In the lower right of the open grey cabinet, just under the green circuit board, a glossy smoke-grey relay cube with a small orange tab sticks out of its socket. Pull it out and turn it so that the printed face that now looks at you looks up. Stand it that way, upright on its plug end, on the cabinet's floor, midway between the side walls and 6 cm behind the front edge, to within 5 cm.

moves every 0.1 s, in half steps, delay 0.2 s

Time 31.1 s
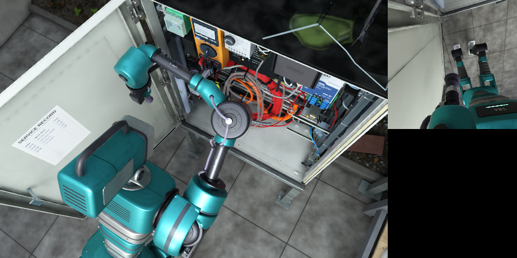C569 R440715353500600500585500448040e502682322

hold
R504504499509498505500
R513508499523494508500
R525514499532492513500
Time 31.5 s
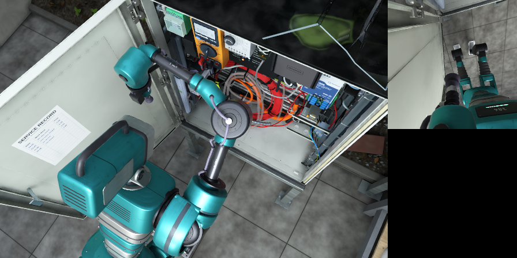C569 R440715353500600501585501448040e502682322

R534520499534492514500
R540524499534492514500
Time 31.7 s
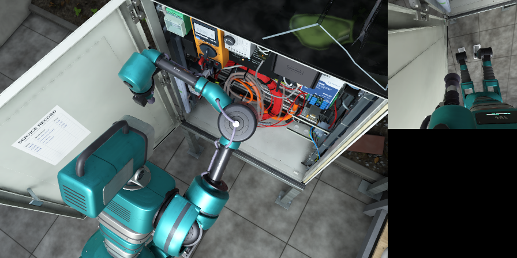C569 R442716353496599511587509451040e505683320

R544528500534494514500
R548532501533496516500
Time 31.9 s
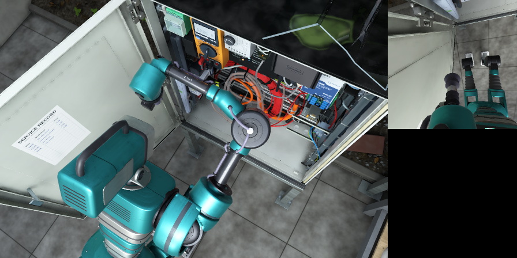C569 R446719353490597523587520456040e513685316

R549534502533496516500
R551536502533496516500
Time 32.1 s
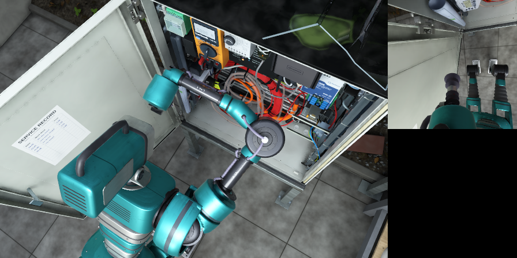C569 R451722353484592535587531461040e521689312

R553538505533496516500
R555540505531498517500e557562423
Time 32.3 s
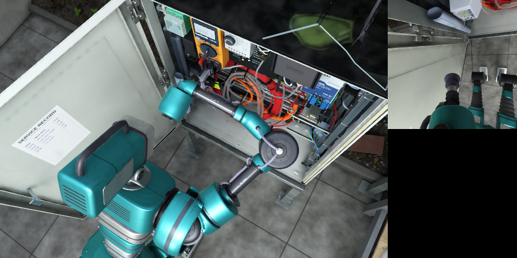C569 R457726353477586547585541467040e529695306

R557542504531500517500e551562415
R559544504532502518500
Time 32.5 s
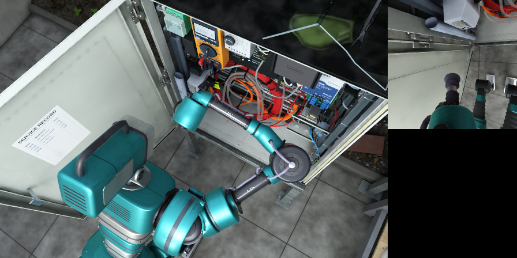C569 R462730354471577556582550473040e536702298

R563546505532504518500
R565550506531506517500
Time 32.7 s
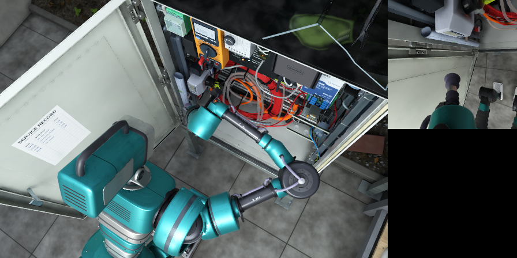C569 R469735354466568565579558480040e541708289

R569552505530510519500
R576554505530514519500
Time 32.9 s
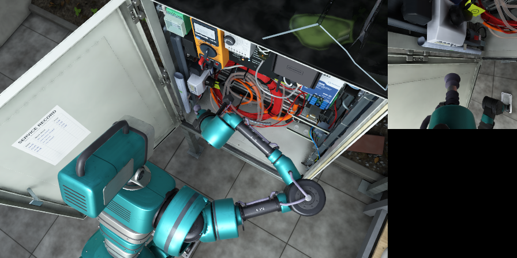C569 R476740355463557573574566486040e545716279

R580556504529518516500
R583554501525522513500
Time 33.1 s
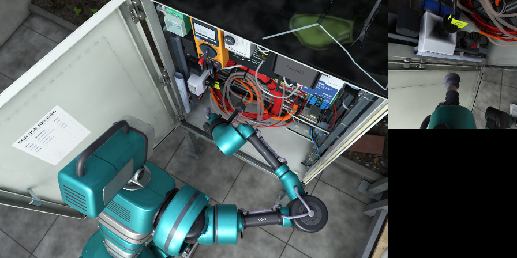C569 R484746356463546581568572491040e547723269

R584552497521526512500
R583548494518530509500
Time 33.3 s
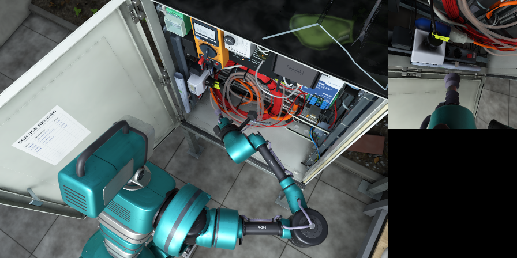C569 R493752356467535588563577493040e547727260

R584544490513534504500
R580536487510534501500
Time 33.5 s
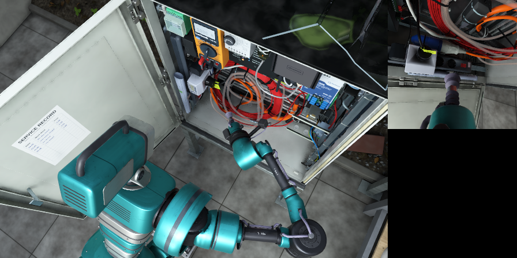C569 R502758356474527593559580493040e545731253

R568526486509532498500
R562520488507530496500
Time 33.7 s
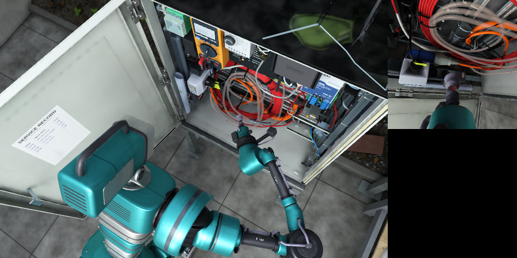C569 R511763355486522597557581490040e543736248

R565520485507532496500
R572522479508536494500
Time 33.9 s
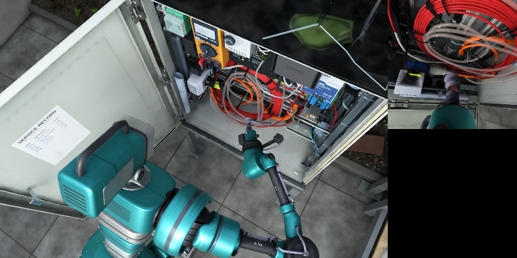C569 R518765353497519598557581486040e541740243

R576520474507538491500
R577516472505538489500
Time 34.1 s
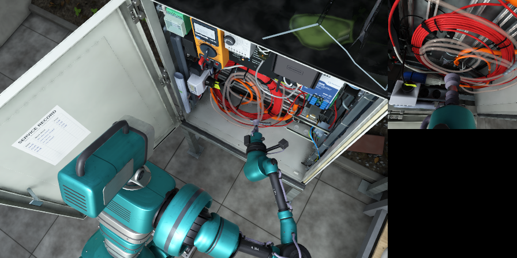C569 R525767352509516598556581482040e538747239

R577514472505536489500
R574512473505536489500
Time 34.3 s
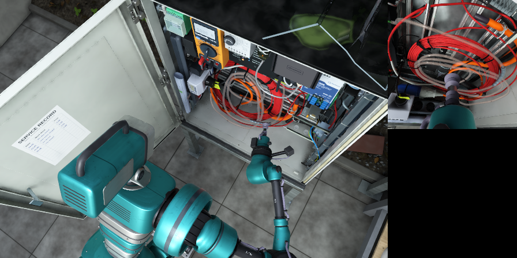C569 R534769349523513596556579476040e531757235

R572508475506536487500
R569506478504536485500
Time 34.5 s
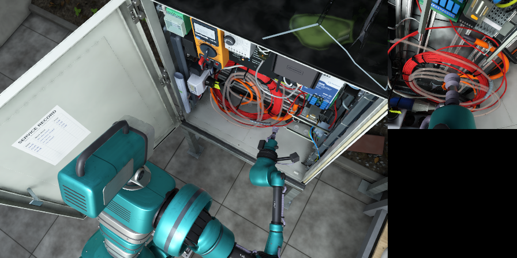C569 R542771346536510593555578470040e524765232

R562504486504536485500
R551504496506532487500
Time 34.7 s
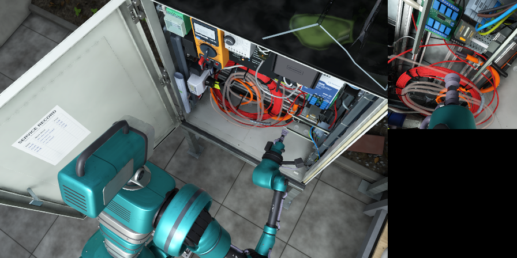C569 R550771343549507587555575464040e515774233

R529502502502520492500
hold
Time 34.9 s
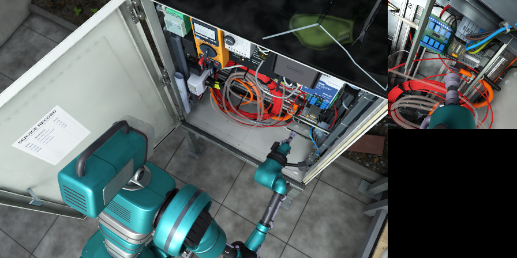C569 R557772342560502580554573458040e505782238

hold
R500498500
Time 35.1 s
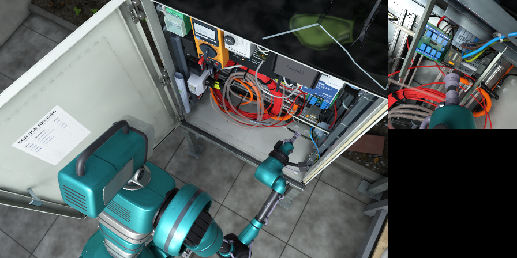C569 R559772342565501576553572455040e499787244

R503500503502500501460
R525500522e513502529
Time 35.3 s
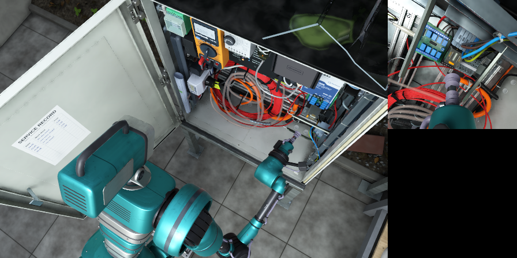C569 R559772342565501576553572455040e498788245

R544502542e526500553
R551502546e532496557
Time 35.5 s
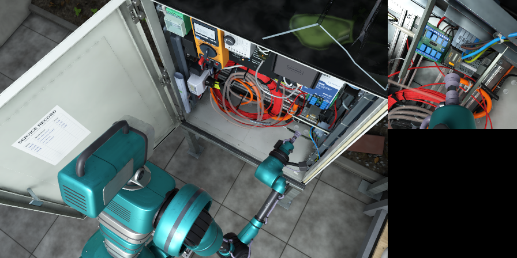C569 R560772343565500576553572455040e499788245

R547502540e530492550
R534500533e523492538
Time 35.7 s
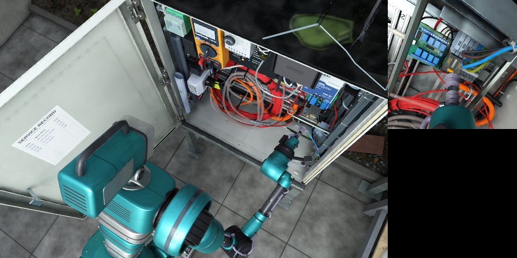C569 R566772348565500576553572455000e501788251

R523500523e515494527
R514500516e507498521
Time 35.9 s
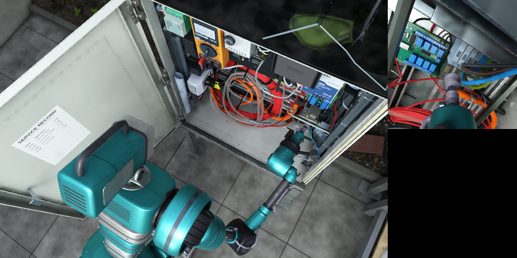C569 R570773352565500576553572455000e505787256

R507500512e504500516
R504500509e501500511
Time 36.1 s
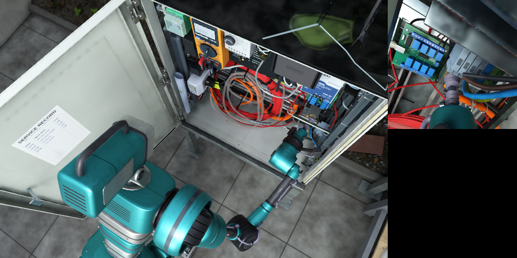C569 R572772354565500576553572455000e506786260

R503500505e502498507
R501500504e501498504
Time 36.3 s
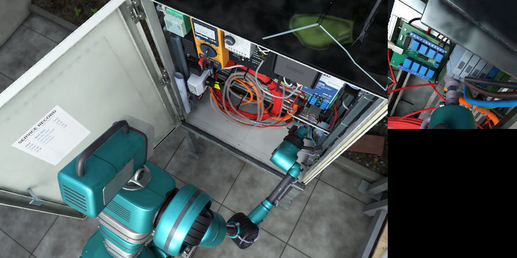C569 R573773356565500576553572455000e507786261

R501500504e499500504
Re498502506
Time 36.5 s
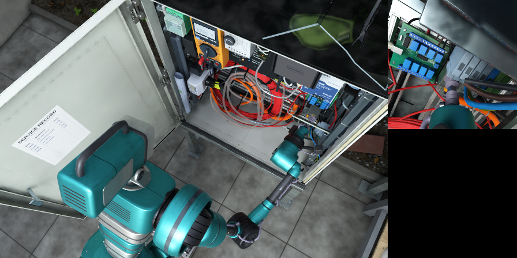C569 R573773356564500577553572455000e507786262

hold
hold
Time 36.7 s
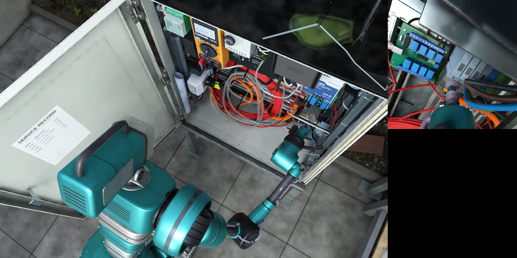C569 R573773356564500577553572456000e508786261

R498500499
R493500494
R491500489
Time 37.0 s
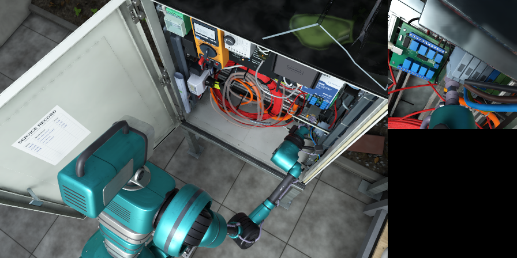C569 R573773356564500577553572456000e508786261

R488500484
R485500479
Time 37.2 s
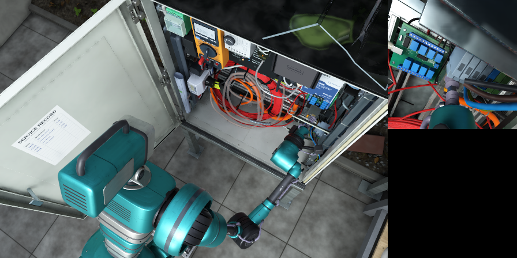C569 R573773356564500577553572455000e507786261

R486500477
R485500485
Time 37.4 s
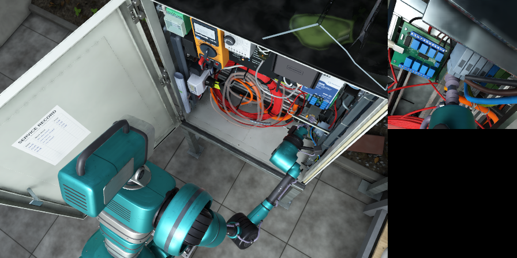C569 R572772354564500576553572455000e506786261

R479500488498498499500
R472498482490492507500
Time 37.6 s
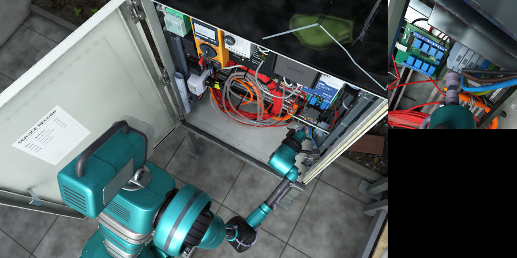C569 R570772352565500576553572455000e504788258

R469496477479488517500
R468496474474484520500e514488466
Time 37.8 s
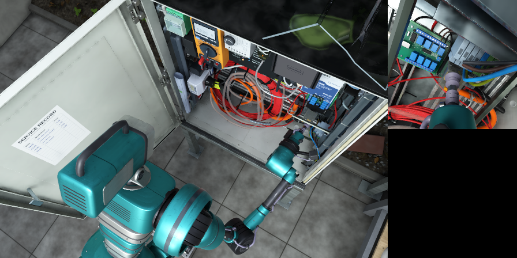C569 R568773351563502577553572455000e503788257

R465500476474484520500e519484468
R465500476474484520500e525482472
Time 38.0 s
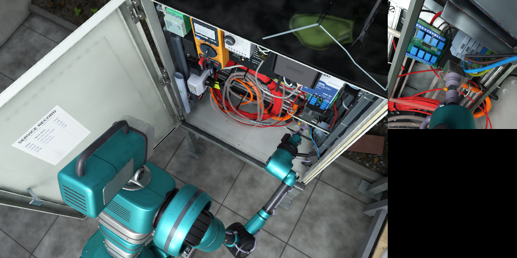C569 R564772348559514580550571451000e504787253

R467502476473484521500
R467506478471486521500
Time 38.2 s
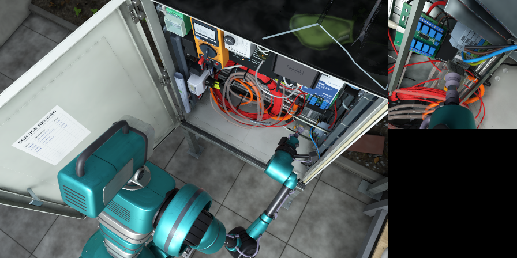C569 R560772345552526581548570447000e506785250

R466510480471488521500
R466514482471488521500
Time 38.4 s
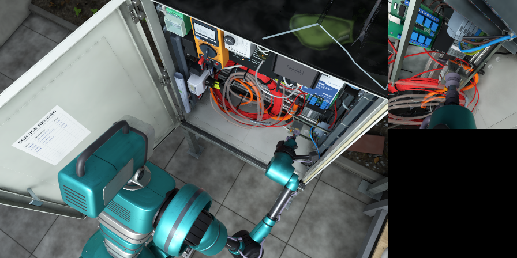C569 R557772342545538581546567442000e509783247

R463520485471490521500
R461528491470492518500e516490509
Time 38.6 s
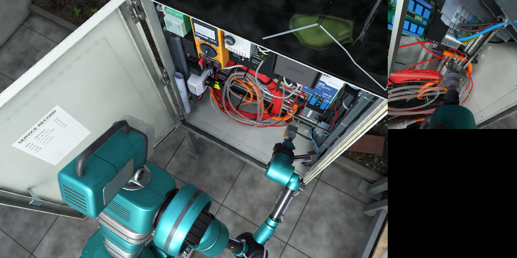C569 R553774340538550578544564437000e512781245

R459538497470494518500
R457550506469498520500
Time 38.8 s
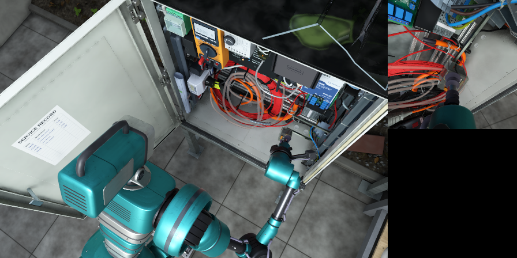C569 R549776338531561573541560432000e515779244

R454560516467502520500
R453570528466504517500e497514555
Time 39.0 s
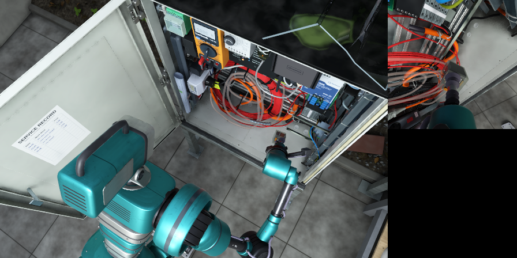C569 R544781338525571566539555426000e516778246

R454576537467506515500e490518566
R454578543467508514500e486516573
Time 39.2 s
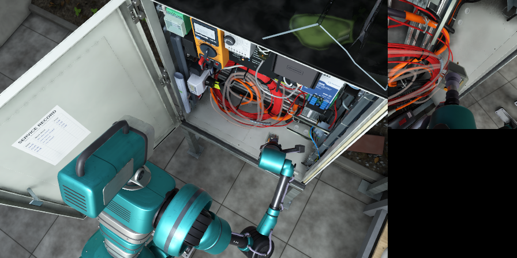C569 R539788340521581555534547419000e517779250

R456578546467506514500e495506576
R457576548465506513500e512490576
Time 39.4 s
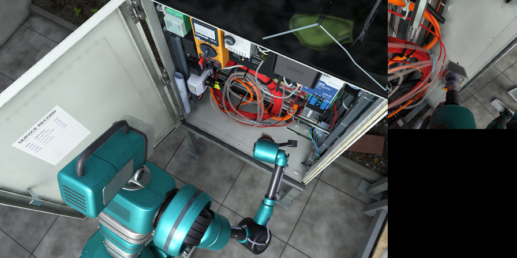C569 R534797345517588544530538412000e515781257

R462574545466506511500e519478578
R467568543466504509500e513474579
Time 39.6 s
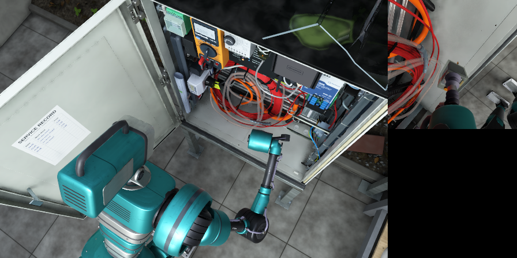C569 R529806350513594532526528407000e515781265

R471564537468504510500e504476580
R477556529470504510500e498476572
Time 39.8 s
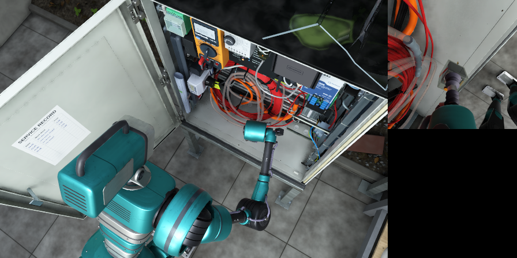C569 R525814355510598519523516404000e516779274

R484544518475502507500e496480559
R492524508486500504500e497488532
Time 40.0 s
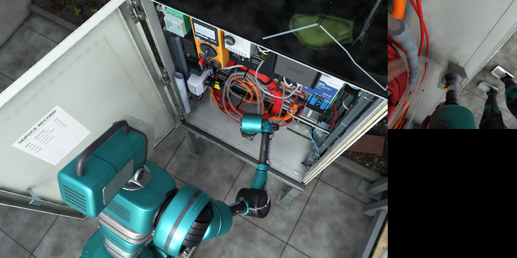C569 R522821359507600506521505402000e517776283

hold
R500500500500500500500
